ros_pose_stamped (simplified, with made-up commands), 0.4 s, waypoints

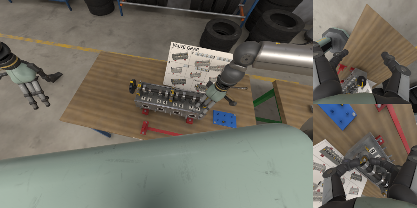R 376 -327 193, 0 0 -100, -57 82 0, 19, tips 0 -20 129, 23 103 129, 0 17 130, -23 102 130. L 490 452 315, 0 1 -100, 99 16 0, 83, tips 0 52 145, 23 -102 130, 0 -49 146, -23 -102 129. Base. Camera 116 -8 777, 44 -6 -90, -13 -99 0
right_pose: {position: {x: 0.3762, y: -0.3270, z: 0.1928}, orientation: {x: 0.301, y: -0.953, z: -0.001, w: 0.001}}
right_gripper: {position: 0.0193}
right_thumb: {thumb_x: 0.0000, thumb_y: -0.0195, thumb_z: 0.1286}
right_index: {index_x: 0.0230, index_y: 0.1027, index_z: 0.1291}
right_middle: {middle_x: 0.0000, middle_y: 0.0175, middle_z: 0.1302}
right_ring: {ring_x: -0.0230, ring_y: 0.1021, ring_z: 0.1297}
left_pose: {position: {x: 0.4899, y: 0.4516, z: 0.3153}, orientation: {x: -0.648, y: -0.762, z: -0.001, w: 0.003}}
left_gripper: {position: 0.0834}
left_thumb: {thumb_x: 0.0000, thumb_y: 0.0518, thumb_z: 0.1450}
left_index: {index_x: 0.0230, index_y: -0.1023, index_z: 0.1295}
left_middle: {middle_x: 0.0000, middle_y: -0.0493, middle_z: 0.1464}
left_ring: {ring_x: -0.0230, ring_y: -0.1022, ring_z: 0.1291}
base: {forward: 0.0000, left: 0.0000, turn_left: 0.000}

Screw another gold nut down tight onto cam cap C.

right_pose: {position: {x: 0.3766, y: -0.3275, z: 0.1930}, orientation: {x: 0.677, y: -0.736, z: -0.001, w: 0.003}}
right_gripper: {position: 0.0192}
right_thumb: {thumb_x: 0.0000, thumb_y: -0.0193, thumb_z: 0.1287}
right_index: {index_x: 0.0230, index_y: 0.1021, index_z: 0.1294}
right_middle: {middle_x: 0.0000, middle_y: 0.0170, middle_z: 0.1301}
right_ring: {ring_x: -0.0230, ring_y: 0.1025, ring_z: 0.1296}
left_pose: {position: {x: 0.4900, y: 0.4519, z: 0.3152}, orientation: {x: -0.648, y: -0.762, z: -0.001, w: 0.003}}
left_gripper: {position: 0.0839}
left_thumb: {thumb_x: 0.0000, thumb_y: 0.0516, thumb_z: 0.1450}
left_index: {index_x: 0.0230, index_y: -0.1018, index_z: 0.1298}
left_middle: {middle_x: 0.0000, middle_y: -0.0489, middle_z: 0.1464}
left_ring: {ring_x: -0.0230, ring_y: -0.1015, ring_z: 0.1300}
base: {forward: 0.0000, left: 0.0001, turn_left: 0.000}
